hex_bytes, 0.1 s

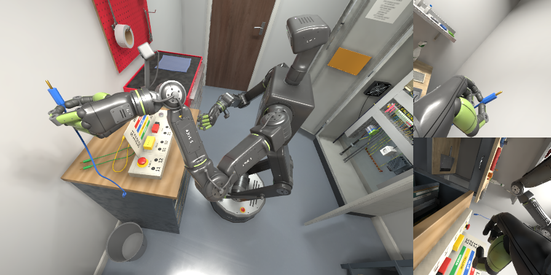R -4 601 614, -94 32 -11, 11 -1 -99, 15, tips 17 26 107, 17 68 107, 6 43 74, -10 40 66, -22 39 60. L -276 227 253, -99 9 11, 12 11 99, 0, tips 17 -38 105, 19 -56 107, 6 -45 63, -10 -43 56, -22 -42 51. Base. Camera 1630, 6 76 65, 100 -8 0

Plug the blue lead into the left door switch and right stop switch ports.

800800800800800800D8880080080080080080080080080080080080080080080089D8A479E7AB7F681AFF8800800800800800800800800800800800800800800800800800800
